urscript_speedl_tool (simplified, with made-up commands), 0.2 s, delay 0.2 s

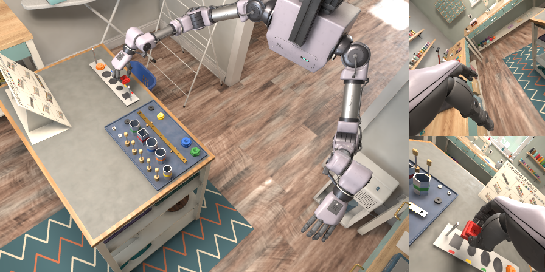R -310 1141 1133, 1 100 -1, -75 0 -66, 30, tips 15 24 124, 22 69 125, 5 69 126, -12 43 56, -28 40 51. L 475 1000 366, 0 100 0, 62 0 79, 96, tips 15 12 123, 26 -105 124, 5 -106 125, -16 -106 122, -40 -102 103. Base. Camera 1292, 7 82 57, 100 -9 0

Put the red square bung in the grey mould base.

right: speedl(in_tool([0.004, 0.000, 0.176, 0.00, -0.01, 0.00]), a=5)
right: rq_move(215)
right: set_thumb([0.000, 0.000, 0.000])
right: set_index([0.000, 0.000, 0.000])
right: set_middle([0.000, 0.000, 0.000])
right: set_ring([0.000, 0.000, 0.000])
right: set_little([0.000, 0.000, 0.000])
left: speedl(in_tool([0.000, 0.000, 0.000, 0.00, 0.00, 0.00]), a=5)
left: rq_move(0)
left: set_thumb([0.000, 0.000, 0.000])
left: set_index([0.000, 0.000, 0.000])
left: set_middle([0.000, 0.000, 0.000])
left: set_ring([0.000, 0.000, 0.000])
left: set_little([0.000, 0.000, 0.000])
set_base([0.000, 0.000, 0.00])
